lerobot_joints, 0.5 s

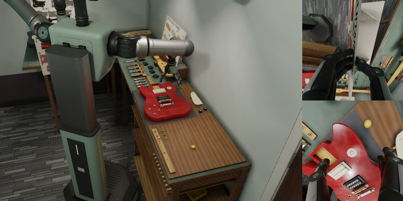R joints 75 52 -94 84 -73 -8 -148, 542 -355 108, 1 0 -100, 0 -100 0, 124, tips 0 -71 146, 23 81 144, 0 72 147, -23 78 145. L joints 158 63 -147 118 -84 21 -3, 434 413 401, 5 5 -100, 72 69 8, 0, tips 0 9 144, 23 -6 146, 0 -6 146, -23 -6 146. Torso joints 868. Base. Camera -1059 -747 1122, 77 26 -59, 33 -94 2
{"right_j1.pos": 75.3, "right_j2.pos": 51.7, "right_j3.pos": -93.5, "right_j4.pos": 84.1, "right_j5.pos": -73.5, "right_j6.pos": -7.7, "right_j7.pos": -148.3, "right_grip.pos": 99, "right_thumb_x.pos": 0.0, "right_thumb_y.pos": -70.6, "right_thumb_z.pos": 146.4, "right_index_x.pos": 23.0, "right_index_y.pos": 80.5, "right_index_z.pos": 144.0, "right_middle_x.pos": 0.0, "right_middle_y.pos": 71.6, "right_middle_z.pos": 147.1, "right_ring_x.pos": -23.0, "right_ring_y.pos": 77.6, "right_ring_z.pos": 145.0, "left_j1.pos": 157.7, "left_j2.pos": 62.7, "left_j3.pos": -146.6, "left_j4.pos": 118.5, "left_j5.pos": -84.2, "left_j6.pos": 21.5, "left_j7.pos": -2.9, "left_grip.pos": 0, "left_thumb_x.pos": 0.0, "left_thumb_y.pos": 9.0, "left_thumb_z.pos": 143.7, "left_index_x.pos": 23.0, "left_index_y.pos": -6.3, "left_index_z.pos": 145.7, "left_middle_x.pos": 0.0, "left_middle_y.pos": -6.1, "left_middle_z.pos": 145.6, "left_ring_x.pos": -23.0, "left_ring_y.pos": -5.9, "left_ring_z.pos": 145.5, "t1.pos": 868.4, "forward.pos": 0.0, "left.pos": 0.0, "turn_left.pos": 0.0}

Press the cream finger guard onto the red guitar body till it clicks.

{"right_j1.pos": 75.6, "right_j2.pos": 52.7, "right_j3.pos": -92.7, "right_j4.pos": 84.3, "right_j5.pos": -74.8, "right_j6.pos": -7.8, "right_j7.pos": -143.6, "right_grip.pos": 96, "right_thumb_x.pos": 0.0, "right_thumb_y.pos": -68.3, "right_thumb_z.pos": 145.5, "right_index_x.pos": 23.0, "right_index_y.pos": 67.7, "right_index_z.pos": 146.7, "right_middle_x.pos": 0.0, "right_middle_y.pos": 67.5, "right_middle_z.pos": 146.8, "right_ring_x.pos": -23.0, "right_ring_y.pos": 67.2, "right_ring_z.pos": 146.8, "left_j1.pos": 157.8, "left_j2.pos": 62.7, "left_j3.pos": -146.6, "left_j4.pos": 118.7, "left_j5.pos": -84.3, "left_j6.pos": 21.5, "left_j7.pos": -2.8, "left_grip.pos": 0, "left_thumb_x.pos": 0.0, "left_thumb_y.pos": -12.7, "left_thumb_z.pos": 130.9, "left_index_x.pos": 23.0, "left_index_y.pos": 7.0, "left_index_z.pos": 138.7, "left_middle_x.pos": 0.0, "left_middle_y.pos": 6.9, "left_middle_z.pos": 138.7, "left_ring_x.pos": -23.0, "left_ring_y.pos": 9.0, "left_ring_z.pos": 137.6, "t1.pos": 868.5, "forward.pos": -0.1, "left.pos": 0.0, "turn_left.pos": 0.0}
